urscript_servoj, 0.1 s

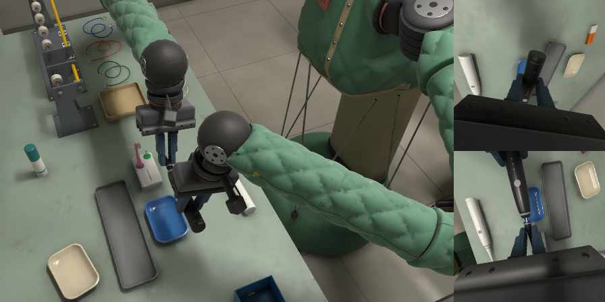R joints 89 15 -83 102 -101 80 -1, 717 209 135, 19 28 -94, 98 -6 18, 11. L joints 71 65 -60 118 83 -86 -47, 725 343 144, 28 -18 -94, 95 -8 30, 27. Torso joints 535. Camera 884 807 869, -30 -58 -76, -89 46 0
servoj([1.5467, 0.2608, -1.4443, 1.7784, -1.7603, 1.3897, -0.0125]) # right
rq_move(229) # right
servoj([1.2384, 1.1423, -1.0426, 2.0513, 1.4406, -1.5030, -0.8234]) # left
rq_move(192) # left
set_torso([0.535])

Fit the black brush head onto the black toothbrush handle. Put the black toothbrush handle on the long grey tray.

servoj([1.5470, 0.2465, -1.4427, 1.7651, -1.7611, 1.3863, -0.0121]) # right
rq_move(254) # right
servoj([1.2379, 1.1409, -1.0423, 2.0524, 1.4401, -1.5003, -0.8182]) # left
rq_move(255) # left
